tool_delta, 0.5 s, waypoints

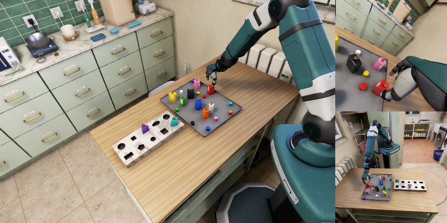R 180 697 892, -5 100 -1, -28 0 96, 32, tips 15 14 124, 15 79 126, 7 44 74. Base. Camera 1550, -6 72 70, 100 9 0

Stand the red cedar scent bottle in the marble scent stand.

R497498513500499500493t500505500i500495500m500500500 B500500500
